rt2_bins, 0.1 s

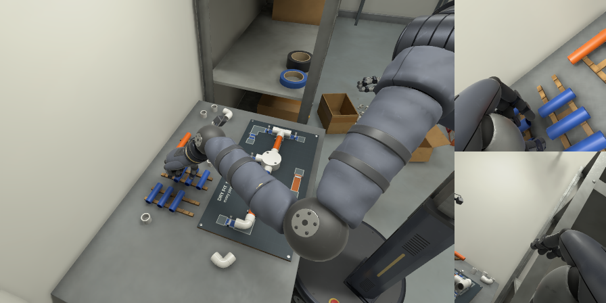R 259 -102 152, 61 61 -50, 36 35 86, 96, tips 15 -12 123, 21 106 124, 4 106 125, -13 107 122, -28 104 102. L 437 524 71, 0 0 -100, -86 -51 0, 14, tips 15 -26 124, 15 -67 125, 7 -44 75, -10 -40 66, -22 -39 60. Camera -36 718 700, 54 -41 -73, -61 -79 -1

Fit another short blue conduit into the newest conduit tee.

0 128 128 128 128 128 128 0 128 128 128 128 128 128 128 128 128 128 128 128 128 128 128 130 124 119 128 128 128 219 128 128 128 128 128 128 128 128 128 128 128 128 128 128 128
